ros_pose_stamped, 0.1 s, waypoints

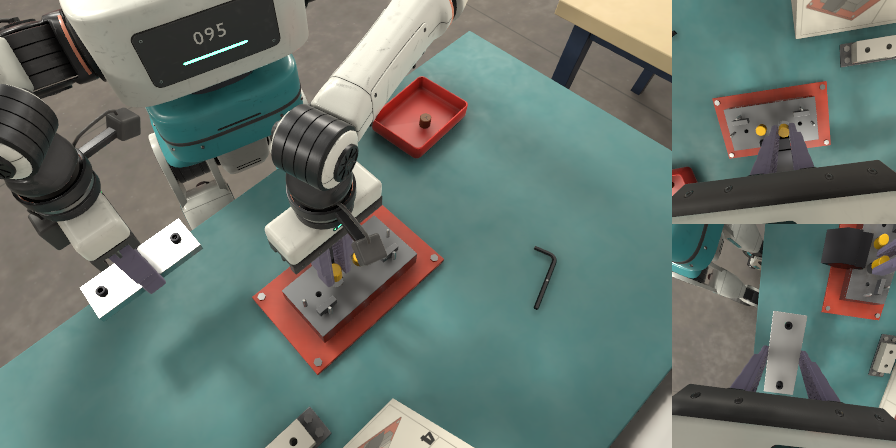R 392 -207 116, 0 0 -100, 96 26 0, 56. L 494 19 71, 0 0 -100, 27 -96 0, 19. Base. Camera 750 -60 655, -47 17 -87, 43 90 -6
right_pose: {position: {x: 0.3921, y: -0.2070, z: 0.1160}, orientation: {x: -0.607, y: -0.795, z: 0.000, w: 0.001}}
right_gripper: {position: 0.0558}
left_pose: {position: {x: 0.4941, y: 0.0194, z: 0.0712}, orientation: {x: 0.991, y: 0.135, z: 0.000, w: 0.001}}
left_gripper: {position: 0.0187}
base: {forward: 0.0000, left: 0.0000, turn_left: 0.000}

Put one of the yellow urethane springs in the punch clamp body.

right_pose: {position: {x: 0.3926, y: -0.2071, z: 0.1184}, orientation: {x: -0.602, y: -0.799, z: -0.001, w: 0.002}}
right_gripper: {position: 0.0458}
left_pose: {position: {x: 0.4944, y: 0.0201, z: 0.0635}, orientation: {x: 0.991, y: 0.131, z: 0.002, w: 0.003}}
left_gripper: {position: 0.0000}
